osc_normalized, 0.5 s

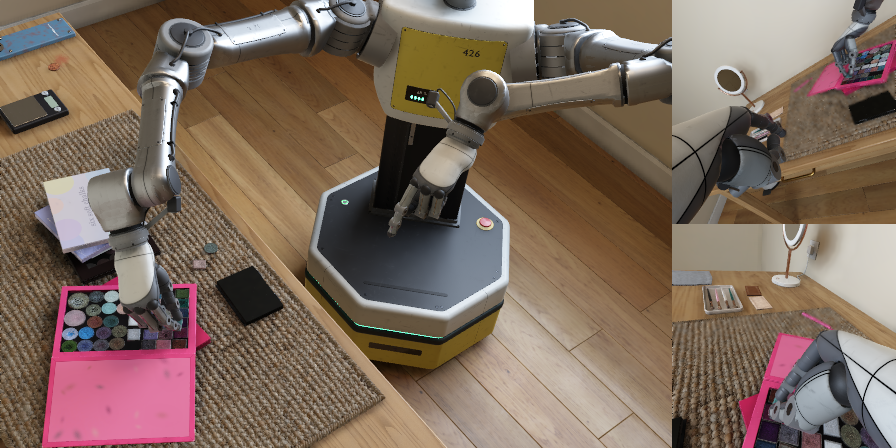R 799 -410 56, -6 43 -90, 100 9 -2, 0, tips 17 40 135, 17 61 136, 7 47 78, -11 44 69. L 596 -30 183, 16 -8 -98, -89 41 -18, 0, tips 27 -85 102, 31 -118 131, 6 -44 71, -10 -41 63. Camera 1711 -99 1319, -68 -4 -73, -14 99 8

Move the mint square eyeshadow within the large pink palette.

[-0.107, -0.085, 0.021, -0.001, 0.007, -0.565, 1.00, 0.000, 0.000, 0.000, 0.000, 0.000, 0.000, 0.000, 0.000, 0.000, 0.000, 0.000, 0.000, 0.000, 0.000, 0.000, 0.000, 0.000, 0.000, 1.00, 0.000, 0.000, 0.000, 0.000, 0.000, 0.000, 0.000, 0.000, 0.000, 0.000, 0.000, 0.000]
